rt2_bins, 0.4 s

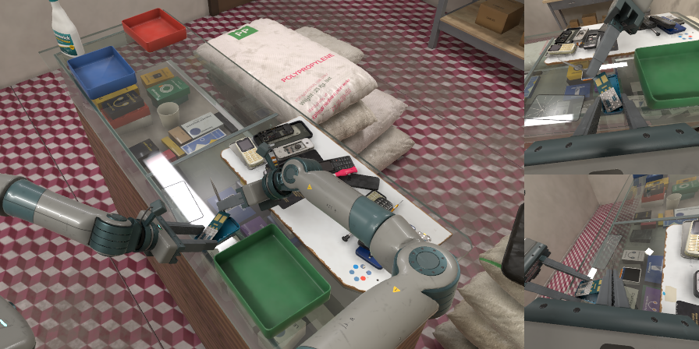R 669 -109 39, 12 75 -65, 77 -48 -42, 2. L 581 -80 17, 54 -51 -66, -69 -73 0, 46. Camera -62 -363 934, 68 14 -72, 17 -99 -4

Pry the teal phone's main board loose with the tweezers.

0 136 121 130 128 128 128 255 128 128 128 128 128 128 183
